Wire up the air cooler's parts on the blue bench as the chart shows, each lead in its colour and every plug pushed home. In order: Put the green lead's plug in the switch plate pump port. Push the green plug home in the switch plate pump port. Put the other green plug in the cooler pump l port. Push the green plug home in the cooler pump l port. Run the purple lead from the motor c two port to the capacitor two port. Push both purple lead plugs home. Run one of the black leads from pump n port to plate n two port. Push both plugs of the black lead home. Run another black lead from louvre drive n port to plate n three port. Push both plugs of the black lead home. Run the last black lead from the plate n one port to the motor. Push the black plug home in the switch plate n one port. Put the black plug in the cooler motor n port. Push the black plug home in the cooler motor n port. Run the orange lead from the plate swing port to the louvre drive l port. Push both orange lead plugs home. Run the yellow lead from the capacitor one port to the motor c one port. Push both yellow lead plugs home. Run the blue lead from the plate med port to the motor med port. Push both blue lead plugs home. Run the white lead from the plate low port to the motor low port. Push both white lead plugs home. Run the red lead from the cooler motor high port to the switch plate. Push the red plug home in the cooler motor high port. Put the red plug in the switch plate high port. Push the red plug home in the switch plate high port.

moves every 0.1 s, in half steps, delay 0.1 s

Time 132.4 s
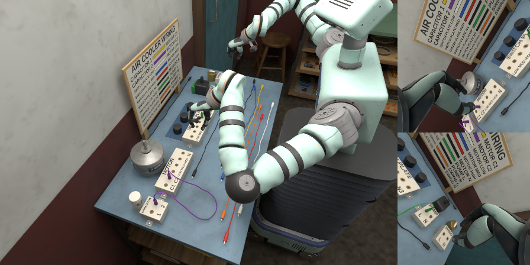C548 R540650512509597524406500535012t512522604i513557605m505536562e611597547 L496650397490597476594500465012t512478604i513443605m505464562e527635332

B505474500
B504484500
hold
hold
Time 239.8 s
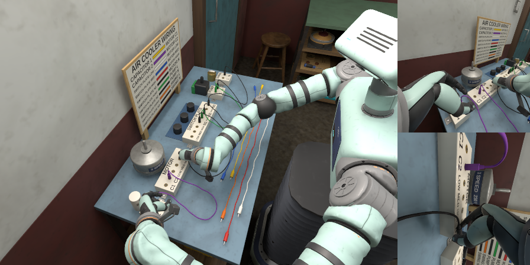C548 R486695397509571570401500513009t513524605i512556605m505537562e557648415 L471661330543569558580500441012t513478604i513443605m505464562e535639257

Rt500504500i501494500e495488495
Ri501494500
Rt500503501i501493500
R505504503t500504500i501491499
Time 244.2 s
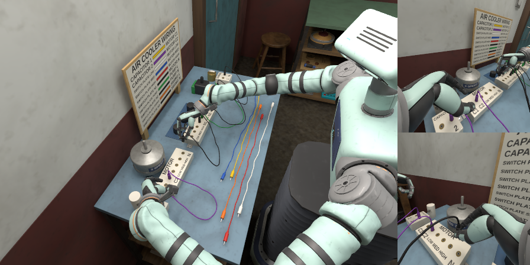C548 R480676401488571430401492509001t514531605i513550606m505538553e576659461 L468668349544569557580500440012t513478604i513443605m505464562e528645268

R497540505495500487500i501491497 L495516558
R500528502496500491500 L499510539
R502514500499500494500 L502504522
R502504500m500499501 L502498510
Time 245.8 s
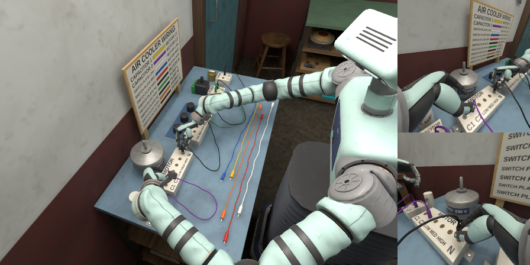C548 R479689401494570428400500508000t513531605i513550607m505537555e575662457 L467671359544569557580500440012t513478604i513443605m505464562e524648274

Rt500509497i502489496 L502498502
Rt500510497i502488496m500501499
Rt500512496i502487496
Rt500514495i502486495
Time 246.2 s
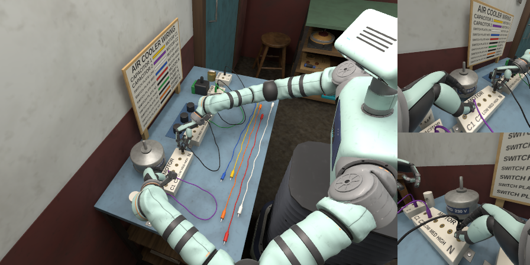C548 R479690401494570428400500508000t513531605i513550606m505537554e575662457 L467671359544569557580500440012t513478604i513443605m505464562e524648274

Rt501515495i503484495m500500499
R504500501
R504502501
hold
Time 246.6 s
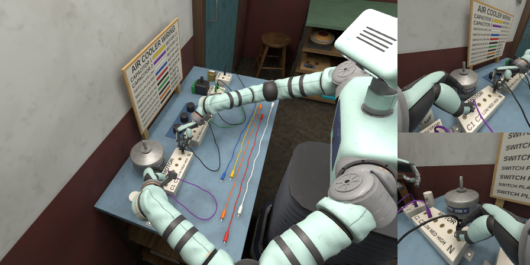C548 R480690401494570428400500508000t513531605i515550607m506538553e575662457 L467671359544569557580500440012t513478604i513443605m505464562e524648274

R502502500
R502504500
hold
hold
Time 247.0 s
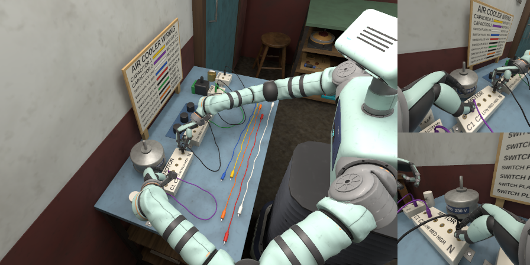C548 R479690401494569428400500508000t514531605i515550607m505538553e575663456 L467671359544569557580500440012t513478604i513443605m505464562e524648274

R504502501
hold
R502504502
hold
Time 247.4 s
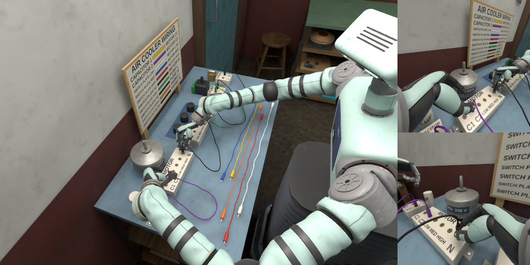C548 R480690401494569428400500508000t514531605i515550607m506538553e575663456 L467671359544569557580500440012t513478604i513443605m505464562e524648274

R502502500
R504502501
R504504501
hold
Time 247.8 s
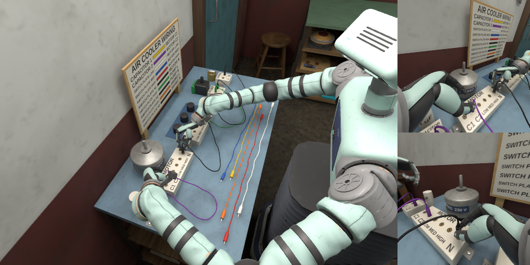C548 R480691401494569428400500508000t514531605i515550607m505538553e575663456 L467671359544569557580500440012t513478604i513443605m505464562e524648274

hold
R502500500t501511496i501488496
Rt500504499i500496499
R504498499t500499500i500501500
R504494499i500501500
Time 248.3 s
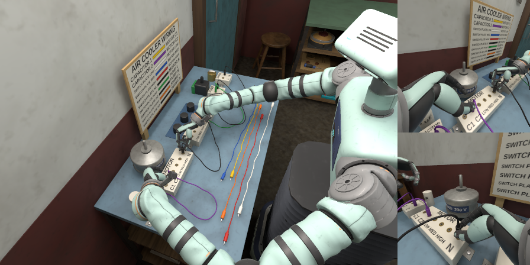C548 R479691401494570428400500508000t514531605i515550607m505538553e575663456 L467671359544569557580500440012t513478604i513443605m505464562e524648274

R502490500t500498500i500501500
R502484498t500498500i500502500
R502480498t500494500i499506499m500500501
R502480498t499494500i498504499m500499505
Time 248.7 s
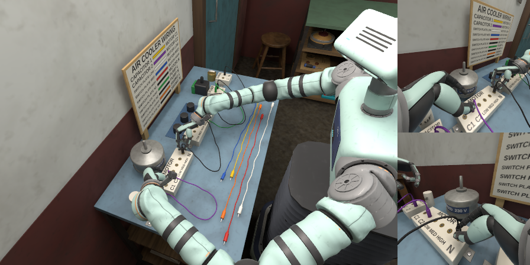C548 R479690401494570428400500508004t514528605i515552607m505538553e575662457 L467671359544569557580500440012t513478604i513443605m505464562e524648274

R502486498t499496500i498502499m500500505
Rt499499500i499499499m500500505
Rm500500505
R504496501m500499503
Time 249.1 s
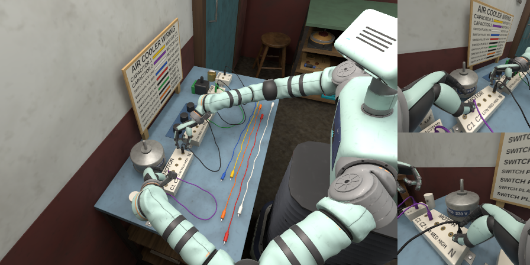C548 R479687400494570429400500508010t513524605i513555606m506537559e574661457 L467671359544569557580500440012t513478604i513443605m505464562e524648274

Rt500504500i500496500m500500503
R502496500t500506500i500495500
R502494498t500506500i500495500
Rt499506500i500494500
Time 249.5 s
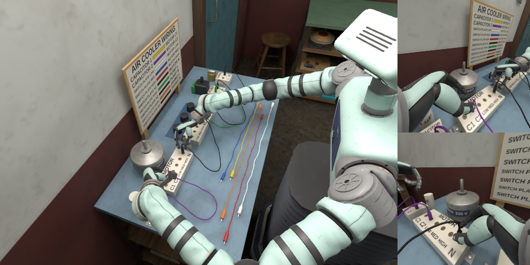C548 R479687400494570428400500508006t513526605i513552606m506537562e574661457 L467671359544569557580500440012t513478604i513443605m505464562e524648274

Rt499506500i500494500
Rt500506500i501494500
Rt500502499
Rt501506497i501494497
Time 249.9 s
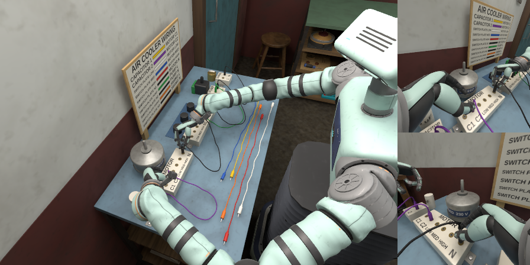C548 R479687400494570428400500508000t513532606i513548607m506537562e574661457 L467671359544569557580500440012t513478604i513443605m505464562e524648274

Rt501510496i502490496m500500497
R502504502t501514495i502487495
R504512501t501514496
R506516501i502487496m500500497
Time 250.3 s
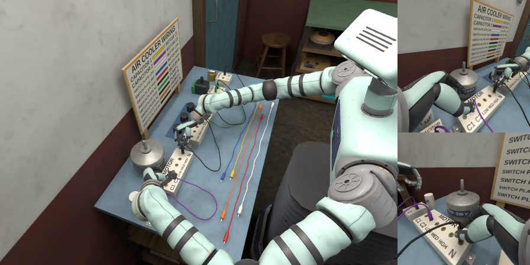C548 R479687400494569428400500508000t514533604i514545606m506537560e574662456 L467671359544569557580500440012t513478604i513443605m505464562e524648274

R504522501t500513496
R502522502i501488495m500500497
R502520502m500500497
R502514502
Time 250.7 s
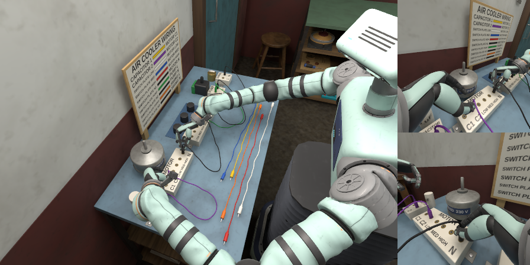C548 R479689400493569428400499508000t516534605i515544606m506537557e575663456 L467671359544569557580500440012t513478604i513443605m505464562e524648275

hold
Rm500500498
hold
Ri502490496 L502496502498500502500
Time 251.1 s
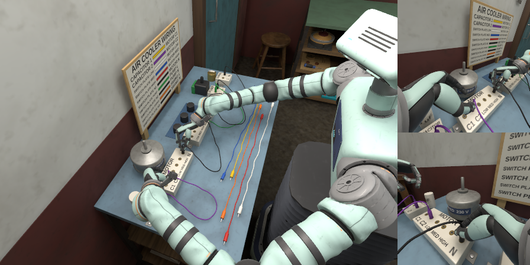C548 R479689399493569428400499508000t516535605i514543605m506537554e575663455 L467671359544569557580500440012t513478604i513443605m505464562e524648275

R505512505t498506497i501495498m500500501 L506494499494498503500
R505508505t497496499i499506500m500500505 L509492494491498506500
R503502504t497488500i498513500m500499507 L516488487483496509500
R503498504t497487500i498514500m500499507 L523486481474494513500
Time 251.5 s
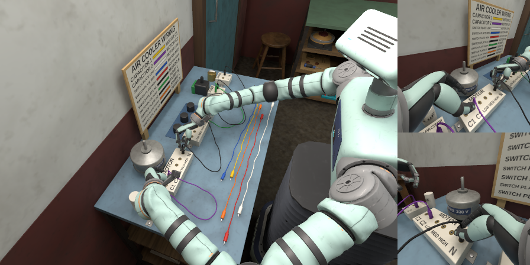C548 R479689400493569428400499508000t516533604i514545605m506537556e575663456 L469671357540574554581499441012t513478604i513443605m505464562e525646273

R505488507t496487500i498513500 L528484478470494516500
R507474507t498493500i499505500 L532484475471494518500
R512462512t499499500i500501500 L533488473469494516500
R516454521504502499500i500499500 L535494471466494515500
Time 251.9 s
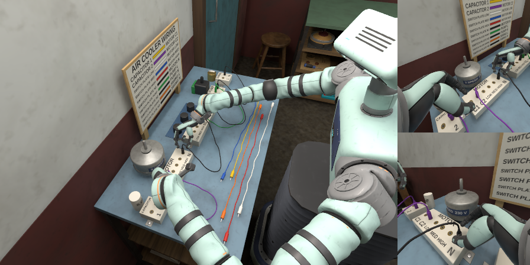C548 R480685402494570429400500509014t512520604i512558605m506536562e575661459 L475669351526590535584496446012t513478604i513443605m505464562e528634264

R528450529511502496500 L535496469466496513500
R540446537517502493500 L537498468468496512500
R551446543525504491500 L537500470466496515500
R560448547531504490500 L537500470466496515500
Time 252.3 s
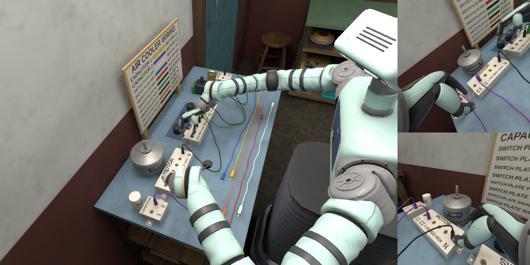C548 R488675410495579438401502512012t512522604i513557605m506536562e579653469 L482669343515598512587493451012t513478604i513443605m505464562e530626260

R567460552534504487500 L537500468466494513500
R572470555534504485500 L537500468466494513500
R575484559532504486500 L535500469466496513500
R577494560532504486500 L535500471468496512500
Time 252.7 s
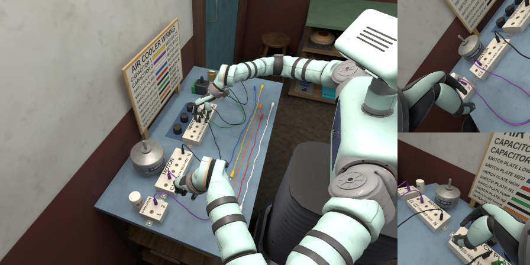C548 R503669423500592460402507517012t512522604i513557605m506536562e586641480 L489670335505599487590490457012t513478604i513443605m505464562e530622259

R579498562534504485500 L535502471468494512500
R580500564533504483500 L535502471468494512500
R579500562531504484500 L528500476473496509500
R579500562534504485500 L519500484481498506500
